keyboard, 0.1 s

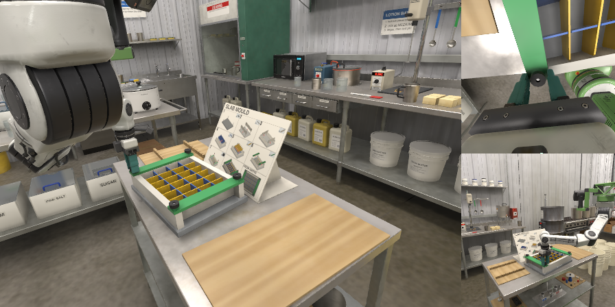R -402 420 906, 0 100 0, 60 0 -80, 38. Base. Camera 526, -3 39 92, 100 7 0

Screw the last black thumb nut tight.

> q1
